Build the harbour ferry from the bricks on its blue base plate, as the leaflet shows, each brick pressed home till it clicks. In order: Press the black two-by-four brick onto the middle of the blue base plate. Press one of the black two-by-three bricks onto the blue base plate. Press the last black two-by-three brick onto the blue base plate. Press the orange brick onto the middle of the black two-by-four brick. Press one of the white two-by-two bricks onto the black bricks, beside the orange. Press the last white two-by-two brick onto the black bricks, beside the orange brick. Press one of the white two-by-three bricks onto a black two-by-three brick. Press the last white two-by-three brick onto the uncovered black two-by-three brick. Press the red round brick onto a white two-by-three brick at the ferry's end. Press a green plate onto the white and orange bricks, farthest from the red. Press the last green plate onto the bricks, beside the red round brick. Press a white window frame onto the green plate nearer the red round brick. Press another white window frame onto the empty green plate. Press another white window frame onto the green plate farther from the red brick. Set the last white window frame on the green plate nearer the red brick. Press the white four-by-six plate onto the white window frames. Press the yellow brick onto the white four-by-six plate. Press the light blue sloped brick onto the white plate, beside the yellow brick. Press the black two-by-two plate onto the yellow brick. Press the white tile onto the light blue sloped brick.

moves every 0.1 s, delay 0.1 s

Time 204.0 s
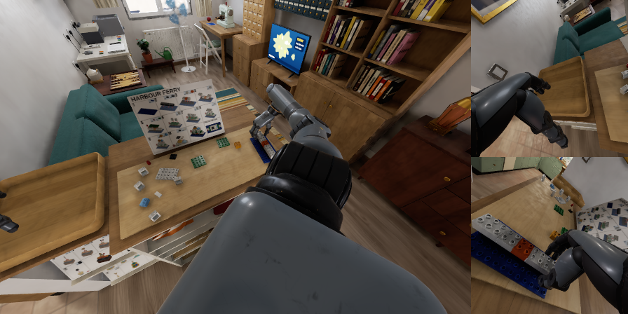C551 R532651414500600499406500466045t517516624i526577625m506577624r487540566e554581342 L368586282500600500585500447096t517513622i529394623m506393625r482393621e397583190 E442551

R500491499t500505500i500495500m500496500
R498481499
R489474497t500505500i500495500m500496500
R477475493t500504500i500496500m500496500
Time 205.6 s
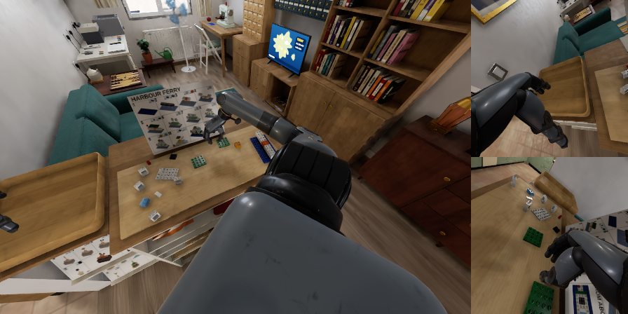C551 R468643395500600499404500474030t517524623i526570624m506570625r487540567e550590338 L368586282500600500585500447096t517513622i529394623m506393625r482393621e397583190 E442551

R447502484501503500500
R447502484
R446502484500502501500
R447502484500502501500
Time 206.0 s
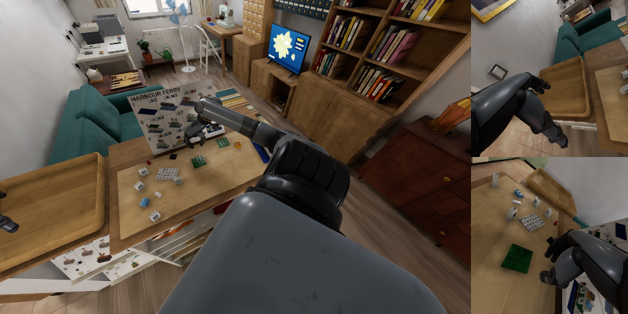C551 R445644388501600499403500477030t517524623i526570624m506570625r487540567e538593341 L368586282500600500585500447096t517513622i529394623m506393625r482393621e397583190 E442551

R447502484500502501500
R447502484501502500500
R447502484501502500500
R447502484501502501500
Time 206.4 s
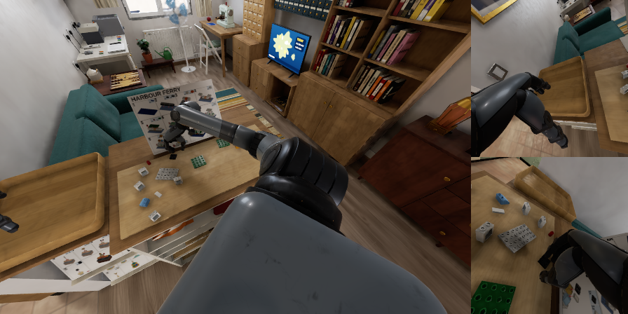C551 R423645381501600500402501480030t517524623i526570624m506570625r487540567e522595341 L368586282500600500585500447096t517513622i529394623m506393625r482393621e397583190 E442551

R447503484500502501500
R448503485500503500500
R452502486
R457502487501502501500
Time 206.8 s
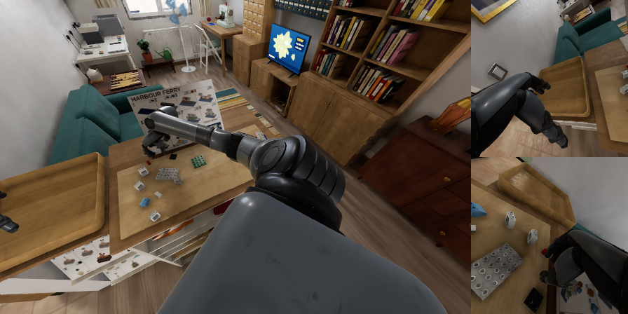C551 R400646375501600499401501483030t517524623i526570624m506570625r487540567e503595339 L368586282500600500585500447096t517513622i529394623m506393625r482393621e397583190 E442551

R468503490
R479503494
R491502498
hold
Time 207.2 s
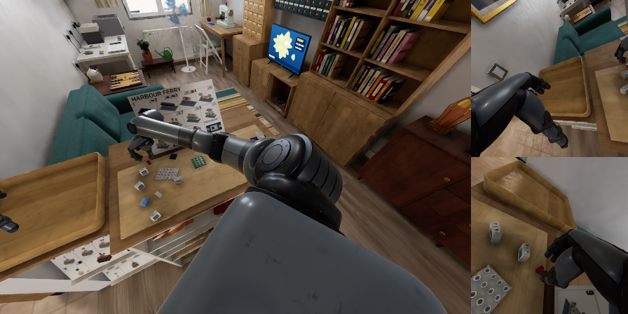C551 R388647371500600500401500484030t517524623i526570624m506570625r487540567e489591335 L368587282500600500585500447096t517513622i529394623m506393625r482393621e397583191 E442551

R501501500
hold
hold
hold
hold
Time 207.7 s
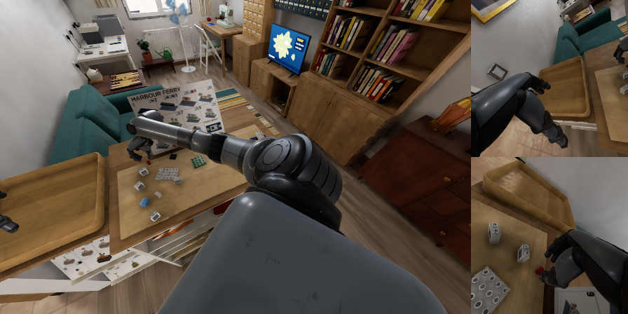C551 R387647371500600500401500484030t517524623i526570624m506570625r487540567e488591335 L368587282500600500585500447096t517513622i529394623m506393625r482393621e397583190 E442551

hold
hold
hold
R501500501
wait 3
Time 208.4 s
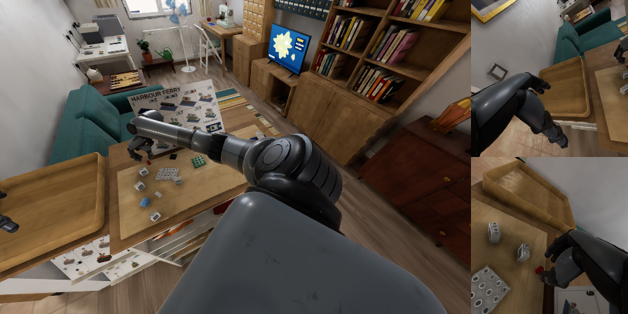C551 R388647371500600500401500484030t517524623i526570624m506570625r487540567e489591335 L368587282500600500585500447096t517513622i529394623m506393625r482393621e397583190 E442551

R500508501
R500515502
R500518501
R500515501500501500500
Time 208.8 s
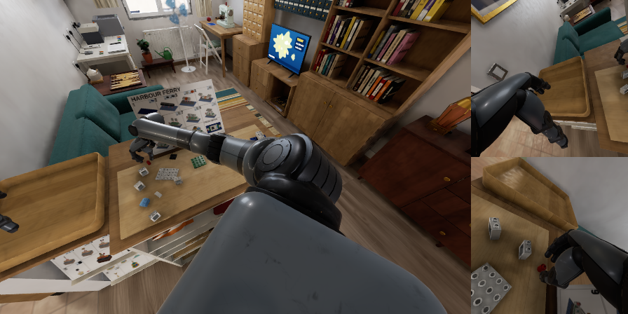C551 R388651372500600500401500484030t517524623i526570624m506570625r487540567e487591334 L368586282500600500585500447096t517513622i529394623m506393625r482393621e397583190 E442551

R500512500
R500507500
R500503500
R500501500
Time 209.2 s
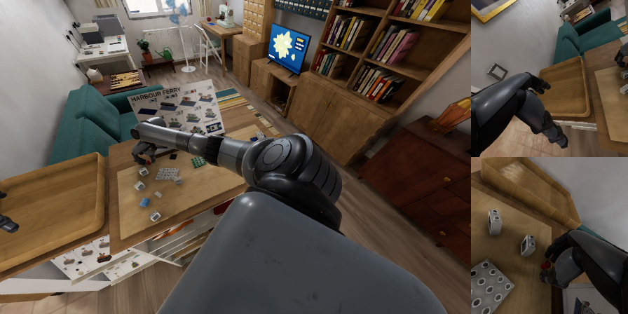C551 R388656372500600500401500485030t517524623i526570624m506570625r487540567e486592333 L368587282500600500585500447096t517513622i529394623m506393625r482393621e397583190 E442551

hold
Rt500503500i500498500m500497500
Rt500505500i500496500m500495500
Rt500505500m500494500
Rt500504500i500496500m500494500
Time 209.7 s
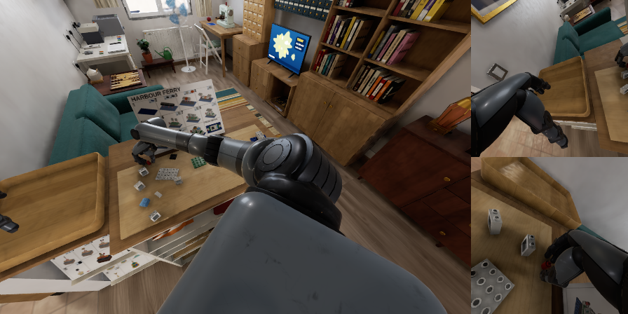C551 R388656372500600500401500485024t517527624i525568624m506567625r487540567e485592333 L368587282500600500585500447096t517513622i529394623m506393625r482393621e397583190 E442551

Rt500504500i500496500m500494500
Rt500504500i500496500m500494500
Rt500504500i500496500m500494500
Rt500504500i500496500m500494499
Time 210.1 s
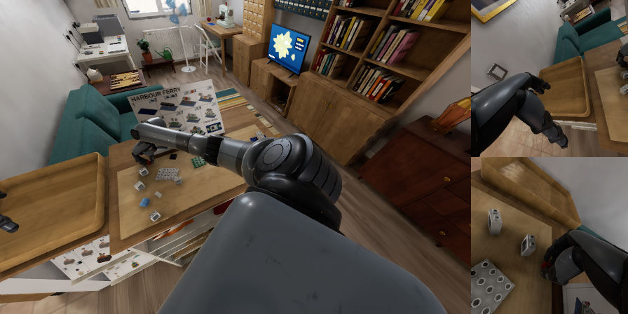C551 R388656372500600500401500485013t517532624i525563624m506559625r487540567e486592333 L368587282500600500585500447096t517513622i529394623m506393625r482393621e397583190 E442551

Rt500504500i500496500m500494499
Rt500499500i500496500m500499500
Rt500503499i500499500m500499499
Rt501510497i500497499m500496498r500500498
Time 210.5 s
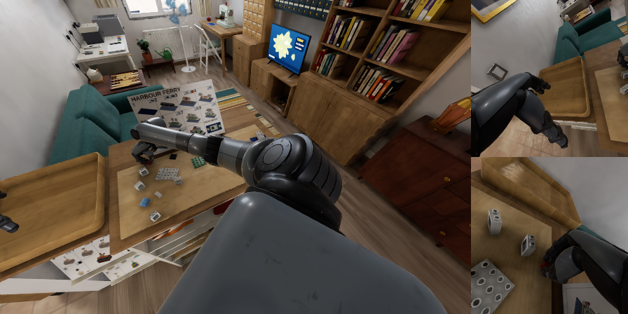C551 R388656372500600500401500485009t517532624i525560625m506556625r487540567e485592333 L368587282500600500585500447096t517513622i529394623m506393625r482393621e397583190 E442551

Rt501515495i500496498m500494497r500500497
Rt501511497m500495498
Ri500494498m500495498r500500497
Rr500500497
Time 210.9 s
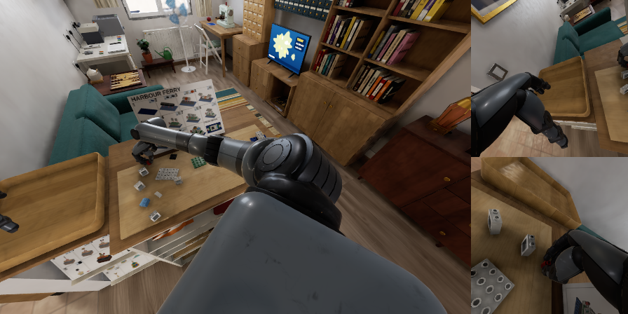C551 R388656372500600500401500485005t517536623i525561625m506554624r487540564e485592333 L368587282500600500585500447096t517513622i529394623m506393625r482393621e397583190 E442551

Ri499493498m500497499
Rr500500497
hold
R500498500
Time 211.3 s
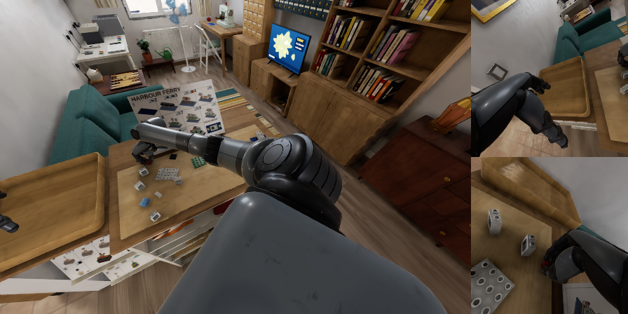C551 R388656372500600500401500485005t517536623i525561625m506553624r487540560e485592333 L368587282500600500585500447096t517513622i529394623m506393625r482393621e397583190 E442551

R501492500t501511497i499492498r500501497
R505486500
R519485501500503500500i499491497m500496498
R535488502500505500500r500501499
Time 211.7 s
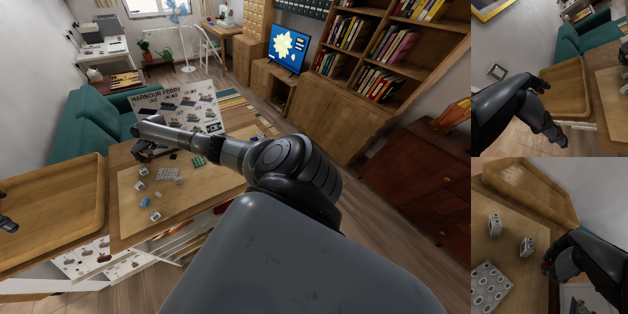C551 R389652372500600500401500486005t517536623i525561625m506554624r487541557e488592334 L368587282500600500585500447096t517513622i529394623m506393625r482393621e397583190 E442551

R548492503500507500500t501512496r500502499
R555494503499508500500t501514495i499490497m500495498
R557496502499508500500e561509503
R556496502500508499500
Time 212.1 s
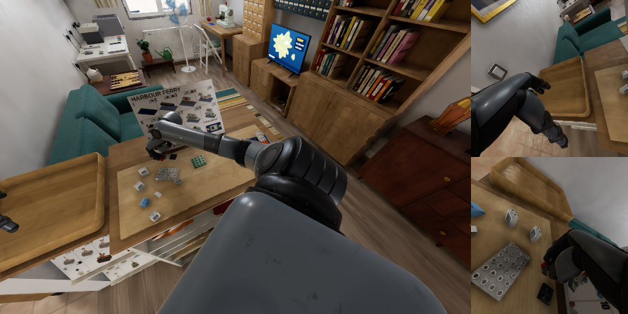C551 R409649373500600500400500496004t517536623i525561625m506553624r486543556e510600337 L368586282500600500585500447096t517513622i529394623m506393625r482393621e397583190 E442551

R556496502499508499500
R556495503499508500500
R557495503499508500500
R557496503500508499500
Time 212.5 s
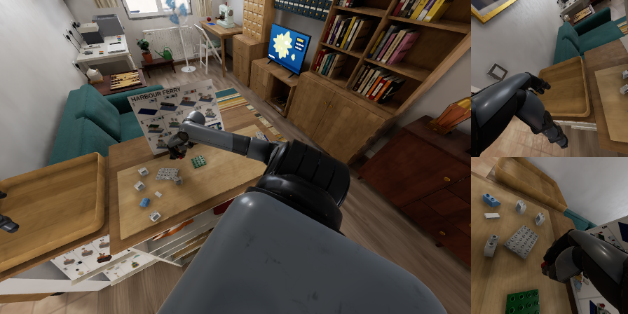C551 R433647374499600500400499508004t517536623i525561625m506553624r486543556e535601335 L368587282500600500585500447096t517513622i529394623m506393625r482393621e397583190 E442551

R557496503500509499500
R556496503499509500500
R556496503499508500500
R556496503500508499500
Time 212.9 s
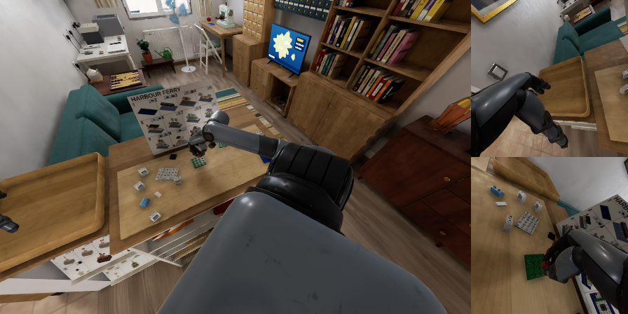C551 R457645375499600500402499521004t517536623i525561625m506553624r486543556e556598328 L368587282500600500585500447096t517513622i529394623m506393625r482393621e397583190 E442551

R556496502500508499500e538490473
R556496503499508499500e534490471
R556496505499508500500
R555496508500508500500 L500500500
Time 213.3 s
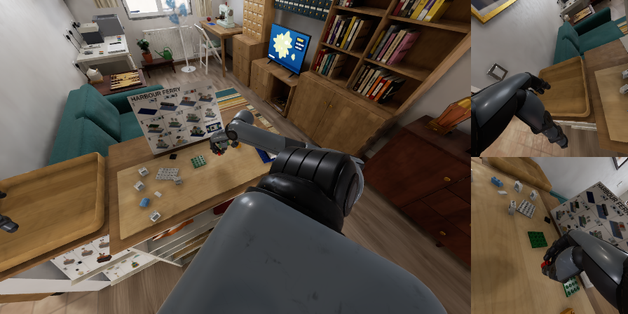C551 R481643377500600500405500532004t517536623i525561625m506553624r486543556e573593317 L368586282500600500585500447096t517513622i529394623m506393625r482393621e397583190 E442551

R555496511500509499500
R555496512500509499500
R555496511500508499500
R555496508500508500500
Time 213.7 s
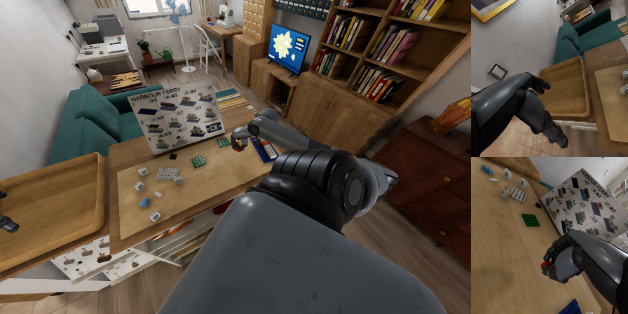C551 R504641381499600500410499544004t517536623i525561625m506553624r486543556e583588305 L368587282500600500585500447096t517513622i529394623m506393625r482393621e397583190 E442551

R555495504499508500500
R555495500499507499500
R555496497500507499500e504504469
R554497495500508500500i499489496m500496498e497515466
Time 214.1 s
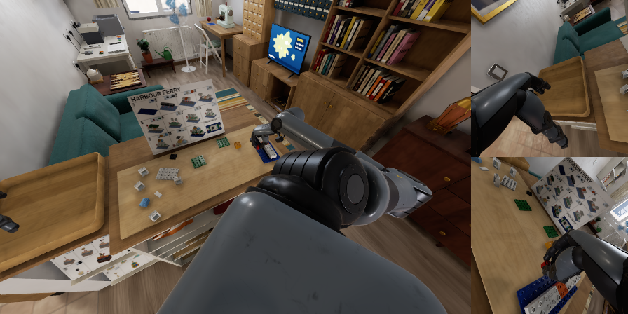C551 R528639383500600500415500553004t517536623i525561625m506553624r486543556e589583294 L368587282500600500585500447096t517513622i529394623m506393625r482393621e397583190 E442551

R545500493500507500500e493517471
R534503493500505499500e496508480
R520508496500503499500
R509510499
